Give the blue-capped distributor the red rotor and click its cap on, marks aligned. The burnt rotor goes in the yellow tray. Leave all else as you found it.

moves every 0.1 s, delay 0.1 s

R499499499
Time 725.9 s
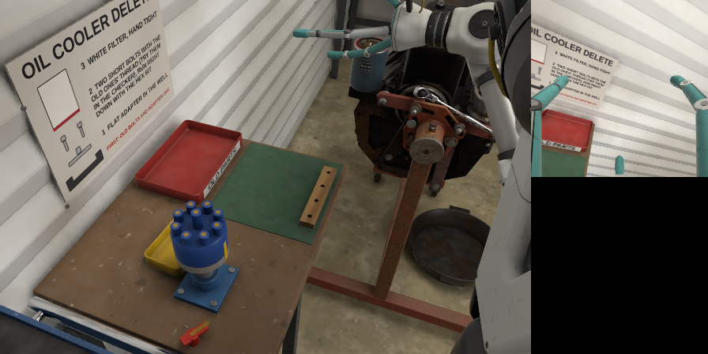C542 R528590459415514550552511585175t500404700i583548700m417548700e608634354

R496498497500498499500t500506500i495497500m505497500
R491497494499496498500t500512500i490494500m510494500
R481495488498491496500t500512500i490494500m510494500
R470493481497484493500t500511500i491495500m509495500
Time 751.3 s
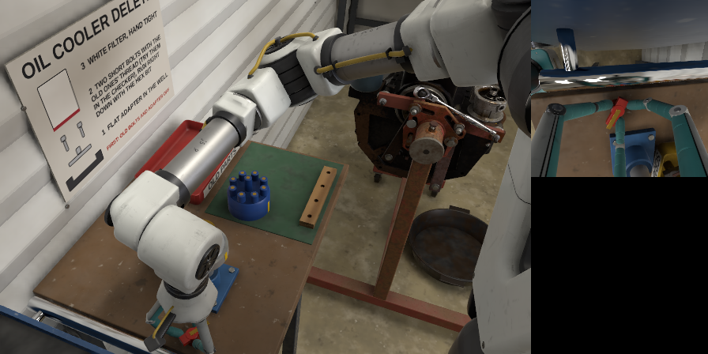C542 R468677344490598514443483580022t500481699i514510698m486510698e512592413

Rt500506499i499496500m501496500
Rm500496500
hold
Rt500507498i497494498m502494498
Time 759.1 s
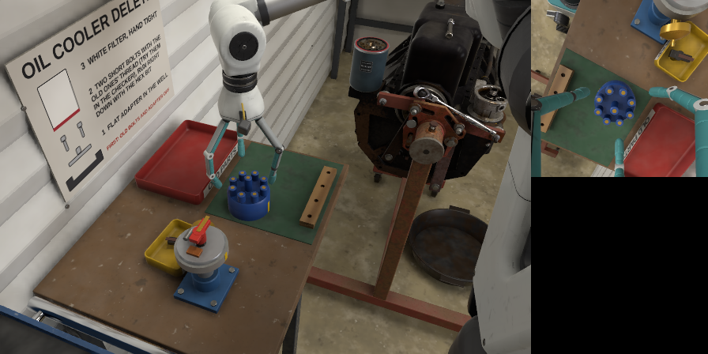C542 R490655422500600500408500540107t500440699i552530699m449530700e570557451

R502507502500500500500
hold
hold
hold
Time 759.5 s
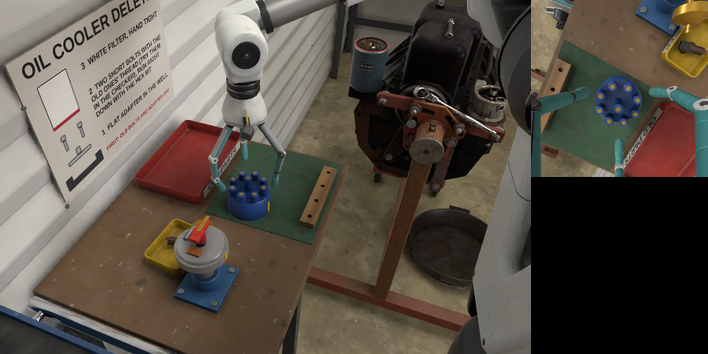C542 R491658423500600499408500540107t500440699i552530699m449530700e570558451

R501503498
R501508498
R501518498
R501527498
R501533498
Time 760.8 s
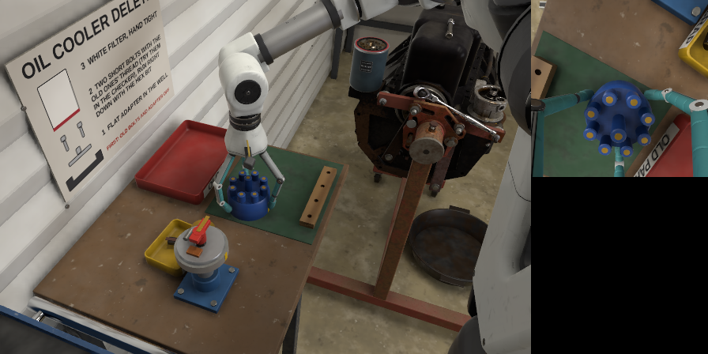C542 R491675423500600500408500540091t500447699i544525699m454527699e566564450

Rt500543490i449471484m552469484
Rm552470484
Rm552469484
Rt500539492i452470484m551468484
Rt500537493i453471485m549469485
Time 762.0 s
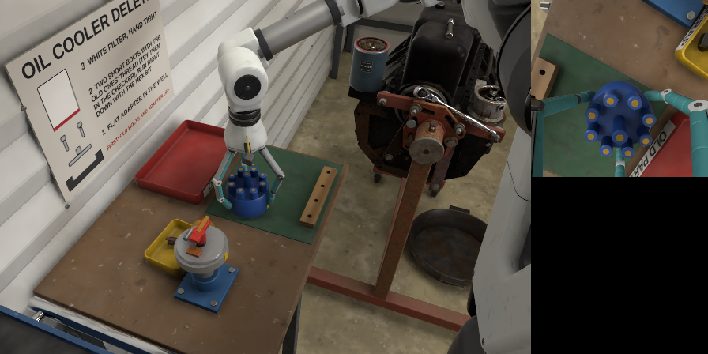C542 R491669423500600500408500540087t500451698i542525699m456527699e568562450

R494438481e502482503
R492437472
R488439464
R486445456
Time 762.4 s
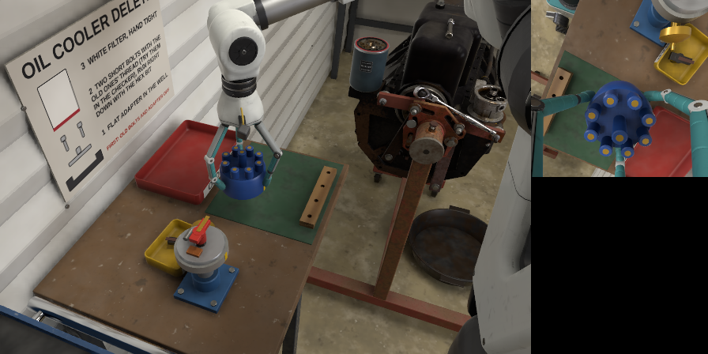C542 R488649415500600500408500540087t500451698i542525699m456527699e567557451

R483451450
R482458444
R480464441
R479473437e446506486
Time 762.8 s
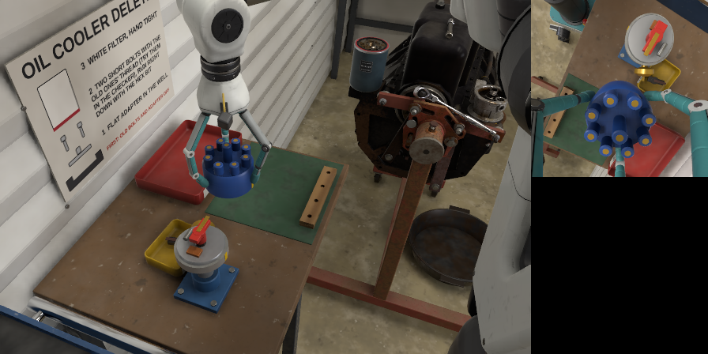C542 R482634397500600500408500540087t500451698i542525699m456527699e553559449

R477481434
R479492437
R481503445
R487515460
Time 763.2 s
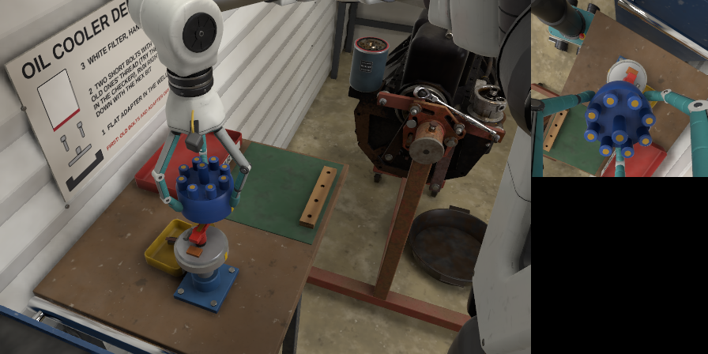C542 R474631376501600500408501540087t500451698i542525699m456527699e533562442

R493524476
R498527489i453473486m548468485
R501525496
R501518499
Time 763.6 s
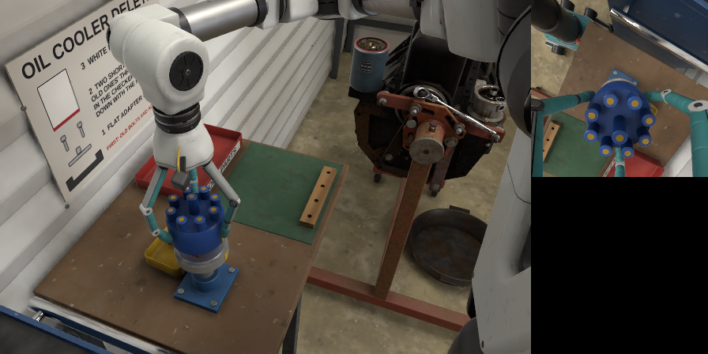C542 R472639371501600500408501540087t500451698i541526699m455527699e529567438

hold
hold
R501499498
hold
hold
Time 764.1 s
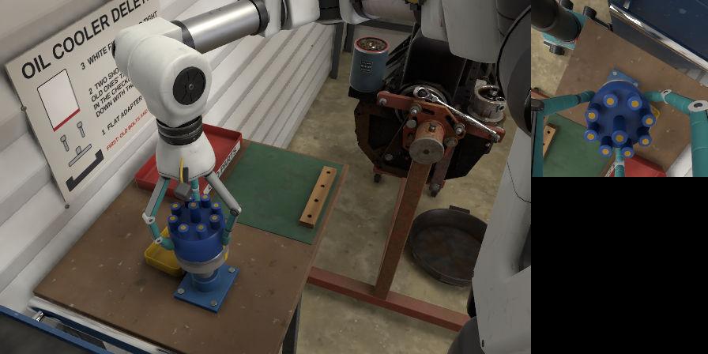C542 R472642371500600500408500540087t500451698i541526699m455527699e529568438

R501501499
R501503499
R502506500
R501508499
R501509499
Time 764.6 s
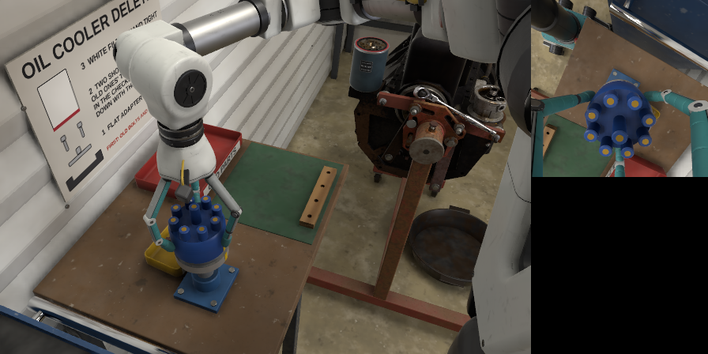C542 R472644371500600499408500540087t500451698i541526699m455527699e530568438

R501510499
R501509499i454472486m547468486
R501508498
R501509499m549468485
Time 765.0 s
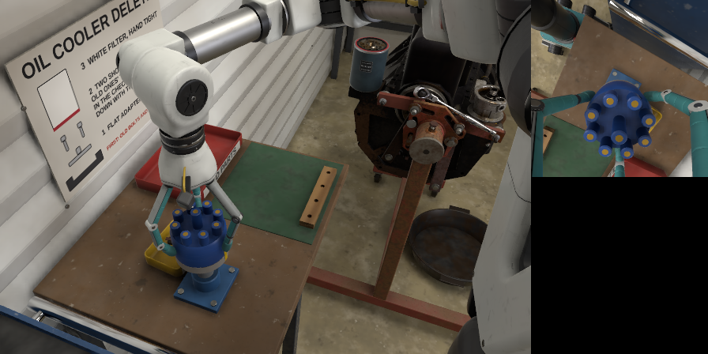C542 R472646371500600500408500540087t500451698i541526699m455527699e530569438

R501510499500500500500
Rt500538493m549471486
hold
R501505498
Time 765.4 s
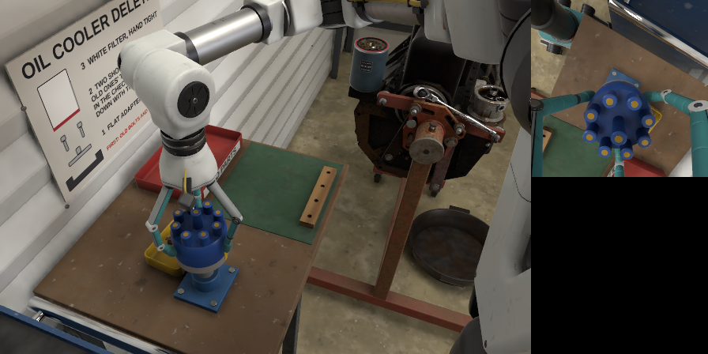C542 R472647371499600500408499540087t500450698i541525699m455526699e530570438

R501501498
R501498498
R501496498
R501496498
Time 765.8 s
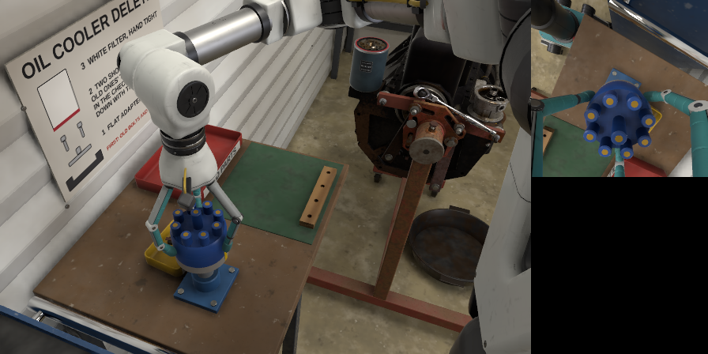C542 R472646371500600500408500540087t500450698i541525699m455527699e530569438

R501496498
hold
hold
R501497498t500520498i476485496m526485496
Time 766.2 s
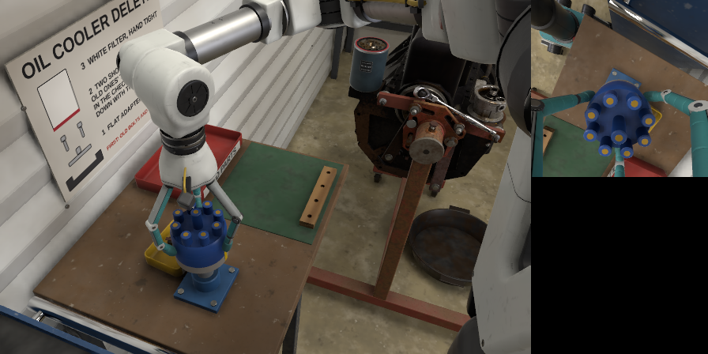C542 R472646371500600500408500540088t500450698i541525699m455527699e530569438

R501498498t500501500i500500501m500500501
Rt500499500i501500500m499500500
Rt500499500i501501500m499501500
Rt500498500i501500500m499500500
R501498499t500498500i502501500m499501500
R501492499t500491500i508504500m493503500
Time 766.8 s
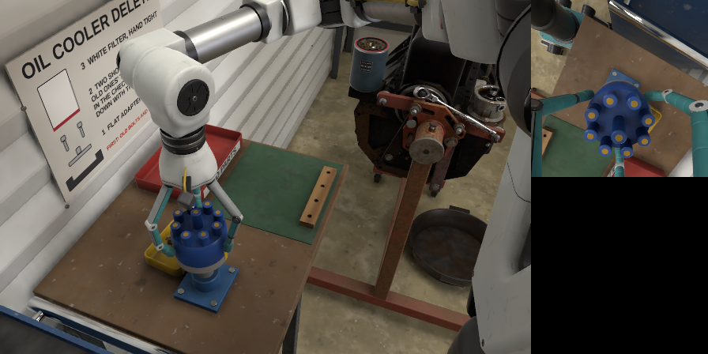C542 R472646371500600500408500540094t500447698i543527699m452528700e530569438

R501484499t500487501i513506500m489506500
R501470499t500486501i514507500m488506500
R501458499m494504500
R502447498501500501500m499501500
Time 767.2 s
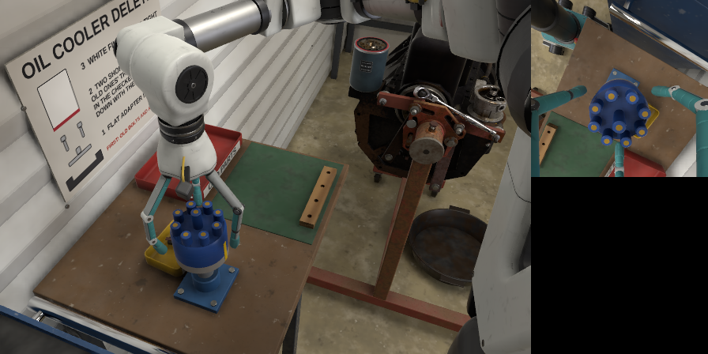C542 R472638371500600499408500540124t500432699i558534700m440535700e529566439

R504443498501500502500
R509449497502500507500i501500500
R515459497502500512500
R520468496503500517500
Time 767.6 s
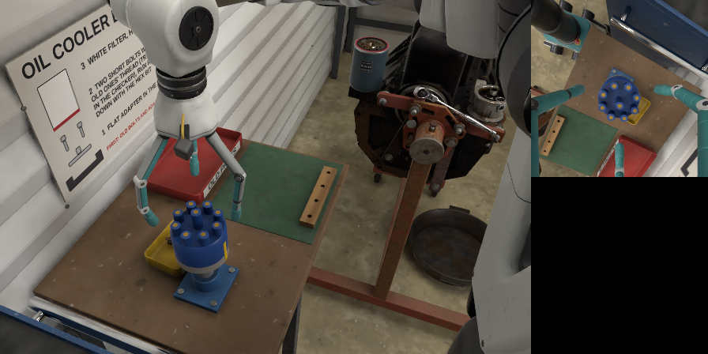C542 R474621371492600501409493540125t500431699i559535700m440535700e531559441

R522472496503500520500
R523475495503500521500
R522477495503500521500
R518481495503500517500
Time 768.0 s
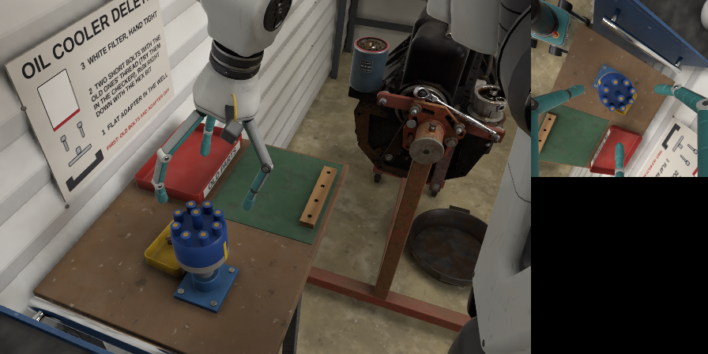C542 R479612370468595505413469539125t500431699i559535700m440535700e539555445

R513487496502499512500
R507492497
R503496498500500503500
hold
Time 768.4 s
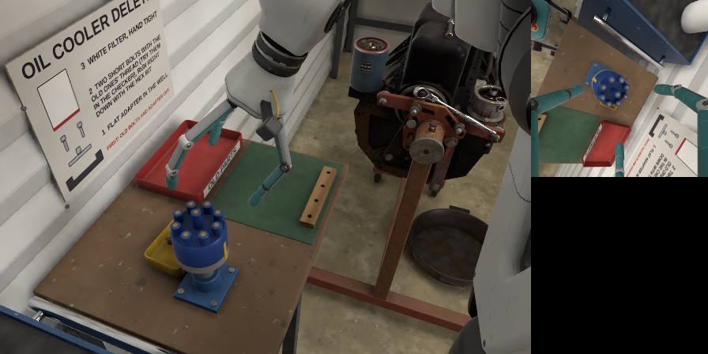C542 R482608370458591506417459538125t500431699i559535700m440535700e543554447

hold
hold
hold
hold
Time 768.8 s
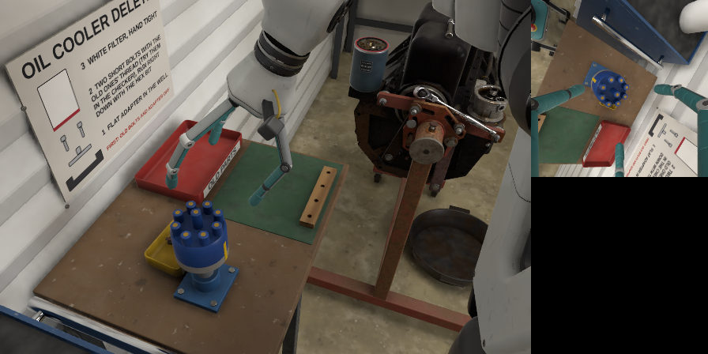C542 R482608370458591506417459538125t500431699i559535700m440535700e543554447

hold
hold
hold
hold
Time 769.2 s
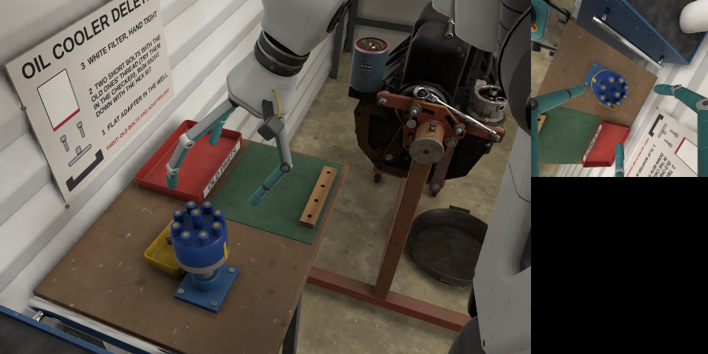C542 R482608370458591506417459538125t500431699i559535700m440535700e543554447

done
